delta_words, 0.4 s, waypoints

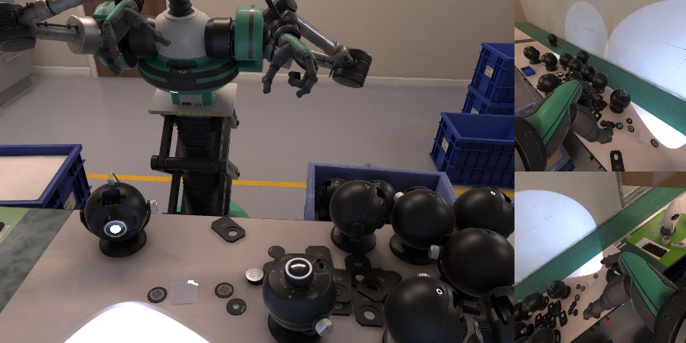R -239 242 831, 63 56 -53, -72 18 -66, 96, tips 15 -12 123, 21 106 124, 4 106 125, -13 107 122, -28 104 102. L 60 305 774, -37 71 -60, -81 6 58, 42, tips 16 -6 122, 16 -82 116, 6 -43 74, -10 -40 66, -22 -40 59. Camera 652, 1 54 84, 100 -1 0

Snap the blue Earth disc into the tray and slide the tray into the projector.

R right 0 L left 45 down 84 away 12 tipaway 9 cw 3 tipright 7 close 11t500491489i500506492m500500499r500500500l500500501
